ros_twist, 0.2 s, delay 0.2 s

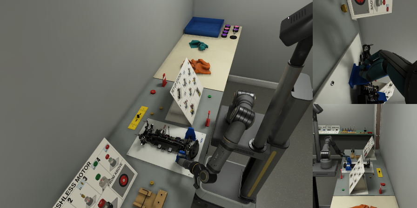R 300 344 41, 29 -57 -77, 94 0 35, 0, tips 10 31 103, 18 45 104, 6 37 54. Base. Camera 133 944 1066, 32 -66 -68, -92 -39 -6

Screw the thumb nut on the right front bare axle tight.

twist: {linear: {x: 0.003, y: -0.001, z: -0.002}, angular: {x: 0.01, y: -0.19, z: 0.00}}
gripper: {position: 0.000}
thumb: {thumb_x: -0.008, thumb_y: -0.066, thumb_z: 0.028}
index: {index_x: -0.009, index_y: 0.050, index_z: 0.022}
middle: {middle_x: 0.000, middle_y: -0.002, middle_z: 0.018}
cmd_vel: {linear: {x: 0.000, y: 0.000}, angular: {z: 0.00}}
